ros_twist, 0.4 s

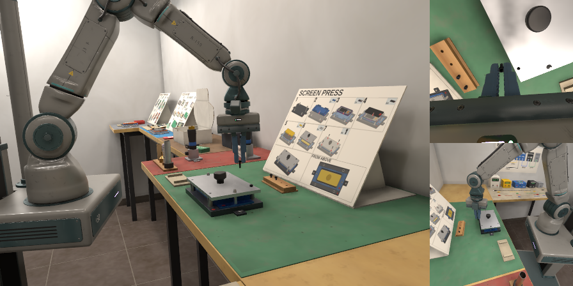R 535 30 93, 1 0 -100, -100 7 -1, 7. Base. Camera 430 -882 283, 4 99 -16, 100 -5 -6

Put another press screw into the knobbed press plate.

twist: {linear: {x: -0.131, y: -0.008, z: 0.000}, angular: {x: -0.02, y: 0.01, z: 1.41}}
gripper: {position: 0.000}
cmd_vel: {linear: {x: 0.000, y: 0.000}, angular: {z: 0.000}}
